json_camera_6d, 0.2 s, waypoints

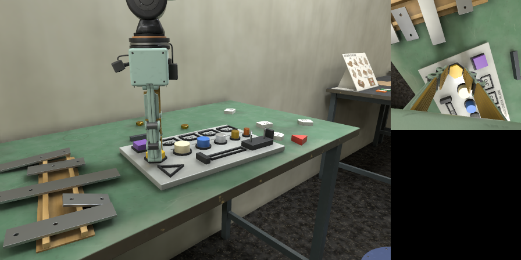R -101 43 687, 0 95 31, -8 -31 95, 52. Base. Camera 1153, 0 -95 -31
{"arm": {"position": [-0.101, 0.043, 0.687], "rotation": [-0.997, 0.028, -0.073, -0.078, -0.308, 0.948], "gripper": 0.052}, "base": [0.000, 0.000, 0.000]}

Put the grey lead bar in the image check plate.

{"arm": {"position": [-0.101, 0.033, 0.685], "rotation": [-0.997, 0.027, -0.073, -0.078, -0.308, 0.948], "gripper": 0.052}, "base": [0.000, 0.000, 0.000]}
